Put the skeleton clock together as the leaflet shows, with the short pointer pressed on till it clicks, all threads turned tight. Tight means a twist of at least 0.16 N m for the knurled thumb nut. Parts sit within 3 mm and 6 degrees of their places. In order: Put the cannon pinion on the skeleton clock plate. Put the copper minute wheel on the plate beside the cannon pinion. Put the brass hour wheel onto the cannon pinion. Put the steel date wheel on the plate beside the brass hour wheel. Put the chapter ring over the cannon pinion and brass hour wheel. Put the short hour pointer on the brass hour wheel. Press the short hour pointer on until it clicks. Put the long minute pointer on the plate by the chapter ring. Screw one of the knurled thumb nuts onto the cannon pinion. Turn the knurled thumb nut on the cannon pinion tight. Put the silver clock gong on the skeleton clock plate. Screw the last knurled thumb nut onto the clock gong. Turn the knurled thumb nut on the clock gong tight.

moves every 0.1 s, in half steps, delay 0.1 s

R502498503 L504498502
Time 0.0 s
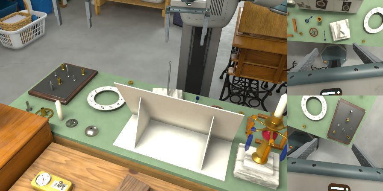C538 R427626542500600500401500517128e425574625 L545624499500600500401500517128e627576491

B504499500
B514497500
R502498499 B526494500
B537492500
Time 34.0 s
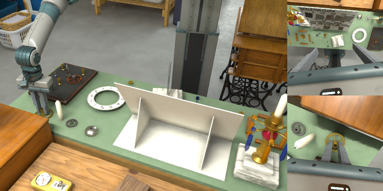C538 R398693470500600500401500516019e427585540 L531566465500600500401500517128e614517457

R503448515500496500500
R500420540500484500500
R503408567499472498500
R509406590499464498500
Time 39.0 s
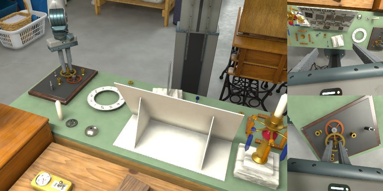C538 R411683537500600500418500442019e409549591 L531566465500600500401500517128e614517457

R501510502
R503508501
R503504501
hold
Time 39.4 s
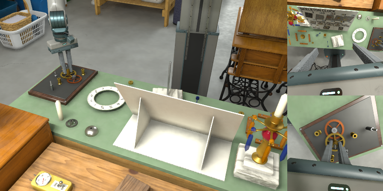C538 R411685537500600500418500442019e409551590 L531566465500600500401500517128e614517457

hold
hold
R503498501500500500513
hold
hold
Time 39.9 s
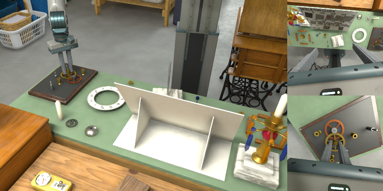C538 R411685537500600500418500442032e409551590 L531566465500600500401500517128e614517457

R501498502
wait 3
R504476502
R503454501
R503436498
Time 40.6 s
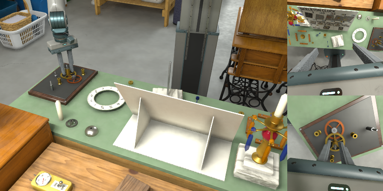C538 R411684537500600500418500442032e409551591 L531566465500600500401500517128e614517457

R508434495
R523448473
R535466448
R548488420
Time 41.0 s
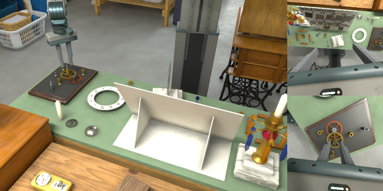C538 R412674535500600500418500442032e409544594 L531566465500600500401500517128e614517457

R556500403
R558510392e504570426
R556514389
R551516388
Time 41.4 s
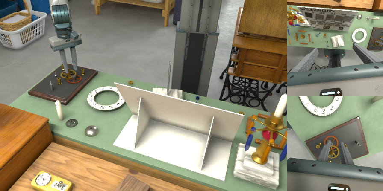C538 R421673519500600500418500442032e409554585 L531566465500600500401500517128e614518457

R546516388
R542518386
R538518384
R536522383
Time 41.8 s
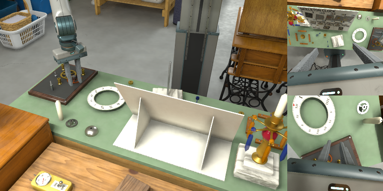C538 R431677495501600500418501442032e413569565 L531566465500600500401500517128e614517457

R533520383e540552397
R528522383
R521520383
R501520392
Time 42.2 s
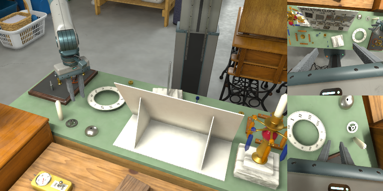C538 R435681476501600500418501442032e419576551 L531566465500600500401500517128e614517457

R483520406
R473522437
R474524467
R482516490
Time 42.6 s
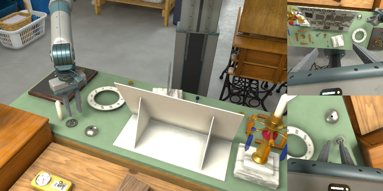C538 R434685459501600501418501442032e428582536 L531566465500600500401500517128e614517457

hold
hold
hold
R503498501
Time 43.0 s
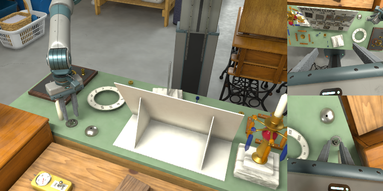C538 R431688457500600500418500442032e429584535 L531566465500600500401500517128e614517457

R503500501
R500512500
R497524499
R497530499
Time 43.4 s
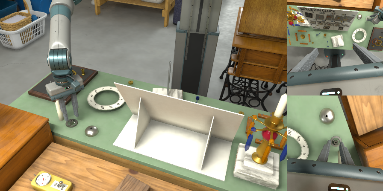C538 R431689457500600500418500442032e429584534 L531566465500600500401500517128e614517457

R500526500
R501518502
R504512502
hold
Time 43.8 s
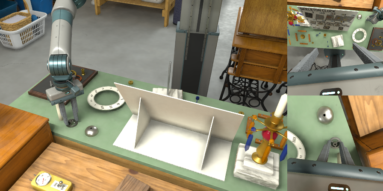C538 R431694457500600500418500442032e432587533 L531566465500600500401500517128e614517457

hold
R501498502
R501498502498500501468
hold
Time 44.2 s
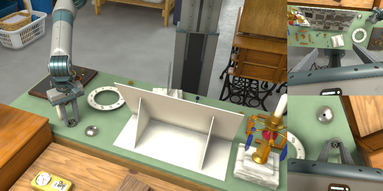C538 R431695457500600500418500442032e432588533 L531566465500600500401500517128e614517457

hold
R501496502500500500500
hold
hold
hold
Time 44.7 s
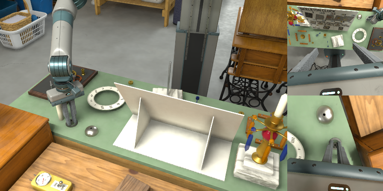C538 R431695457500600500418500442015e432588533 L531566465500600500401500517128e614517457

R509482506
R517468515
R525454538e466470532
R528448565
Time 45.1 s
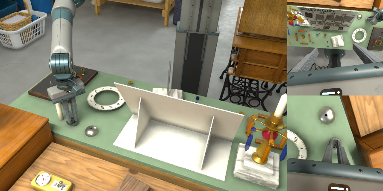C538 R433691459500600499418499442015e429585536 L531566465500600500401500517128e614517457

R510448592
R488450609
R463456615
R453458615
